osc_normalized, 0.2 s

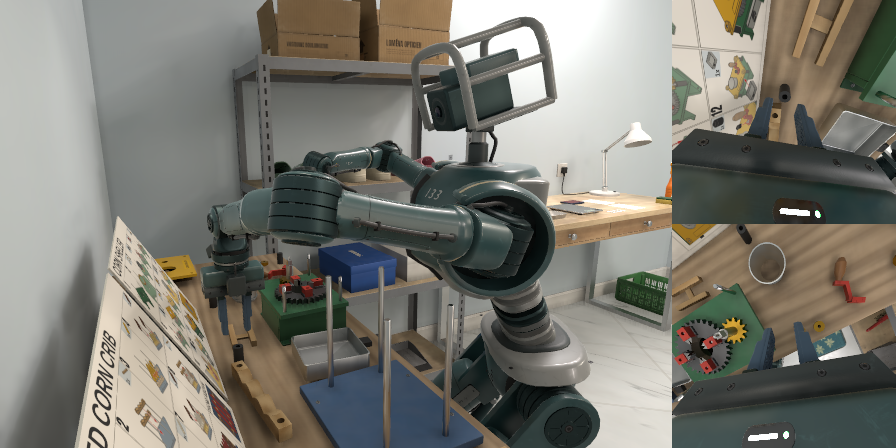R 457 -239 164, 34 8 -94, 24 -97 1, 28. L 501 136 83, 0 0 -100, -87 -49 0, 32. Base. Camera 230 886 455, 9 -97 -22, -100 -9 -2

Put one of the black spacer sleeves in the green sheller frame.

[0.000, 0.000, 0.000, 0.000, 0.000, 0.000, 0.49, -0.001, -0.008, -0.094, 0.000, 0.000, 0.000, 0.43, 0.000, 0.000, 0.000]
